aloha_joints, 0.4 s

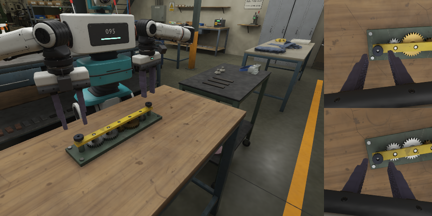R joints 82 57 -71 99 -92 103 -128, 467 -310 132, 0 0 -100, 17 99 0, 46. L joints 89 15 -81 96 -90 99 95, 420 16 131, 0 1 -100, 23 -97 -1, 46. Torso joints 379. Base. Camera 1001 -416 443, -66 58 -48, 66 76 2
[1.560, 0.265, -1.412, 1.684, -1.567, 1.734, 1.655, 0.36, 1.436, 0.993, -1.243, 1.736, -1.608, 1.791, -2.241, 0.36, 0.379, 0.000, 0.000, 0.000]

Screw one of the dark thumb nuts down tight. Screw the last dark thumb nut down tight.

[1.505, 0.276, -1.456, 1.699, -1.625, 1.683, 1.653, 0.36, 1.372, 1.000, -1.266, 1.743, -1.652, 1.720, -2.246, 0.36, 0.379, 0.000, 0.000, 0.000]
